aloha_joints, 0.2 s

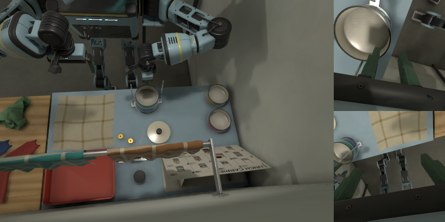R joints 131 18 -67 96 -72 115 -95, 429 -55 397, 0 0 -100, 0 -100 0, 110. L joints 134 53 -110 139 92 -78 1, 340 207 163, 0 0 -100, -99 -13 0, 34. Torso joints 406. Base. Camera 872 187 1106, -35 11 -93, 6 99 10
[2.335, 0.933, -1.923, 2.429, 1.604, -1.368, 0.018, 0.31, 2.280, 0.307, -1.166, 1.674, -1.262, 2.005, -1.658, 1.00, 0.406, 0.000, 0.000, 0.000]

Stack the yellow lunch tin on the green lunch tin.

[2.410, 0.998, -1.863, 2.440, 1.717, -1.437, -0.027, 0.31, 2.283, 0.305, -1.165, 1.672, -1.261, 2.007, -1.657, 1.00, 0.405, 0.000, 0.000, 0.000]
